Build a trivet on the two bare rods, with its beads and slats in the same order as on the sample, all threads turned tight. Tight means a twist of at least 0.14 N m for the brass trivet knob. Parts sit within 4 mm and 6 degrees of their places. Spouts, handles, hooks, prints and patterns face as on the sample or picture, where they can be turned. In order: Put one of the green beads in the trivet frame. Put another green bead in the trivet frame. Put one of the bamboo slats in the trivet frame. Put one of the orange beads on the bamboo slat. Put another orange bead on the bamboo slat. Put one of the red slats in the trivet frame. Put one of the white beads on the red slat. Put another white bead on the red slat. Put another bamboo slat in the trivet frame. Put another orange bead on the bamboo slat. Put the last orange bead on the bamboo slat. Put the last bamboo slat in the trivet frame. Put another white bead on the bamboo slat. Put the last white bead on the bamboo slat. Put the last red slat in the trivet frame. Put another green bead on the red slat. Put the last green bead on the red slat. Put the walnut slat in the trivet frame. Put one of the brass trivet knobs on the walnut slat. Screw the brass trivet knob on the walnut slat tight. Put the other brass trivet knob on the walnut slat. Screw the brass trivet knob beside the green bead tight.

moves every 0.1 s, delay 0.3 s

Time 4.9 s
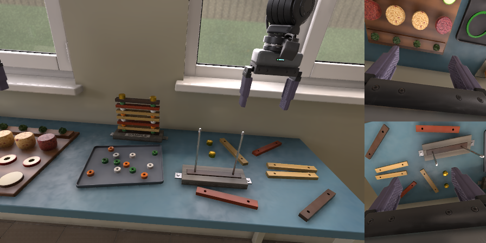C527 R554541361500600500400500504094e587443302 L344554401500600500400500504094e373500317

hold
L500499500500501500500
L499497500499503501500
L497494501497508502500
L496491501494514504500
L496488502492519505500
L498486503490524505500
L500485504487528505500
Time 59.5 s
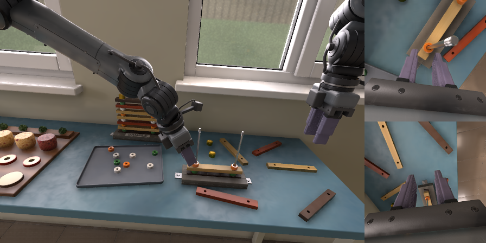C527 R590558354500600500492500400036e656456357 L511588364540590517538500408030e413491352

R457531493500504500500 L458511507
R457531494500504500500 L474516522
R458531494500504501500e454529505 L490520531
R459531494501504501500 L499520526
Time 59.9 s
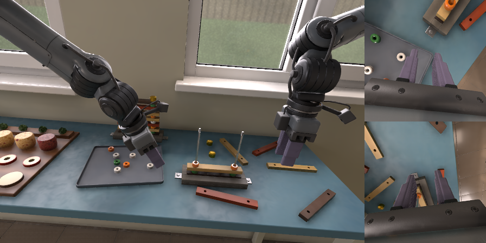C527 R571572349500600500486500401036e636472369 L488589361540590517539500408030e399480341

R459531494501504500500 L500517514
R460532492500504500500 L499511504
R465531494500504500500
R478525497e477515492 L501500500
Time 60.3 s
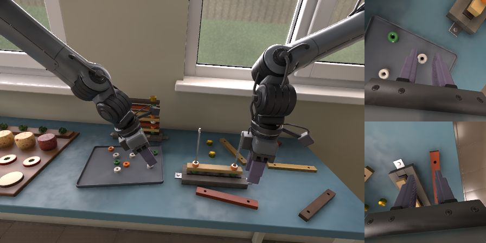C527 R553586347500600500480500402036e615486373 L482597372541590517538500408030e401482343

R489518499e487508495
R497510500e496503498
hold
R500500500
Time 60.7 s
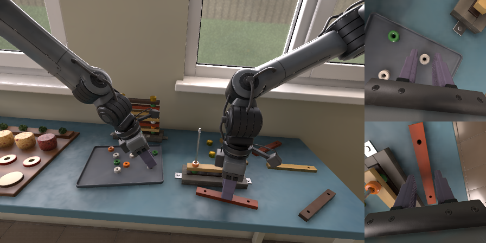C527 R538599345501600500475500403036e600496369 L481600373540590517539500408030e402483344

hold
hold
R500504499
R500509499
R499509499
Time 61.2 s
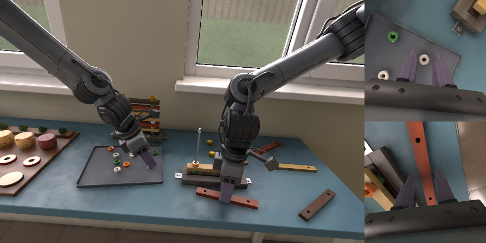C527 R537602345500600500475500403036e599497369 L482600373540590517539500408030e402483344

R499506500
R500503501
hold
hold
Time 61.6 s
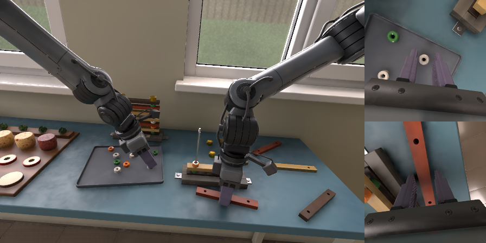C527 R536605344500600500475500403036e598498368 L482600373540590517539500408030e402483344

R500500500500500500464
hold
hold
hold
hold
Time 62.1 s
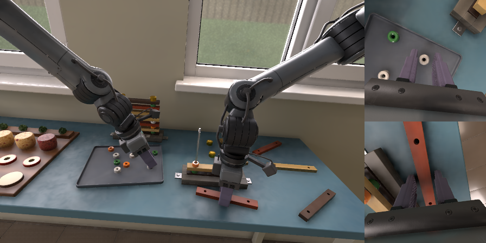C527 R537606345500600500475500403036e598498368 L482600373540590517539500408030e402483344

hold
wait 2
R499488501
R499476502500499500500
R498464506499497500500e503483514
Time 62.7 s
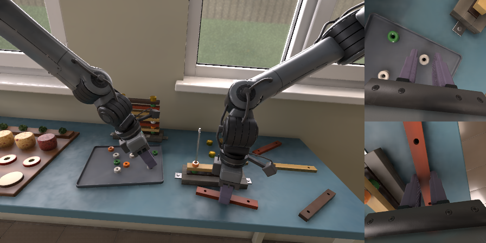C527 R537606345500600500475500403021e598499368 L482600373540590517539500408030e402483344

R497456509499495500500e501477517
R496452512499494500500e500474517
R495451513499494500500e497471518
R495452513498494500500e491458523
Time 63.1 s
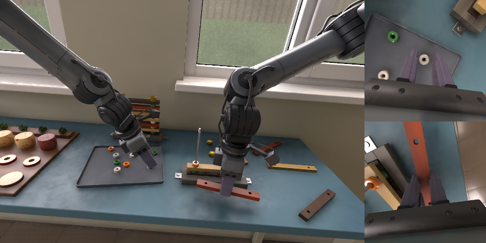C527 R536599345500600500476500403021e599495371 L481600373540590517539500408030e402483344

R495453513498494500500e486447524
R494454516499494500500e486443521
R494458517499495500500e491449515
R493472520498496499500e496467508
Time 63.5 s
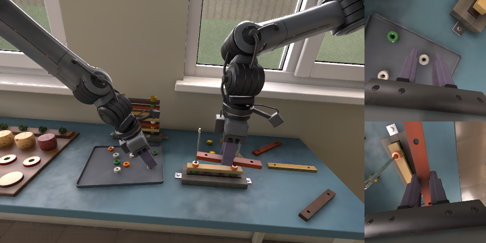C527 R535577350499600499485498401021e598480379 L482600373540590517539500408030e402483344

R492487522499496500500e498483503
R493502517e498498500
R496510510500499500500
R499511503
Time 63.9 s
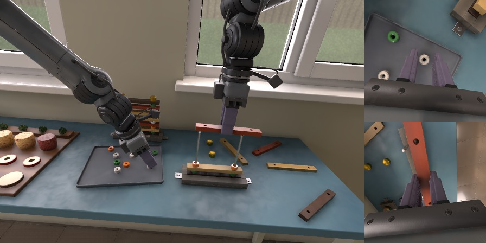C527 R532558359500600496494496400021e595460386 L482600373540590517539500408030e402483344

R500507501
R500505500
R500504500
hold
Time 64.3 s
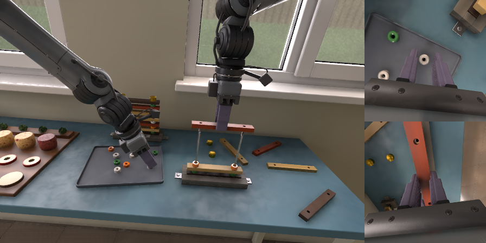C527 R530560364500600496496496400021e594460386 L481600373540590517539500408030e402483344

hold
R500500500
hold
hold
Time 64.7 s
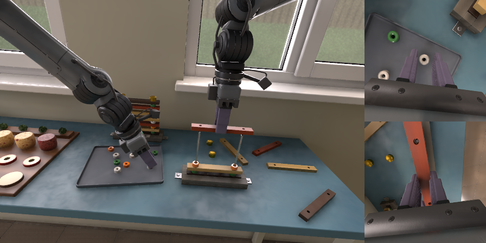C527 R530562364500600496496496400021e594461386 L482600373540590517539500408030e402483344

R500502500500500497500
R499504501500500495500
R499505501
R500506500
R500507500500499500500
R500509500
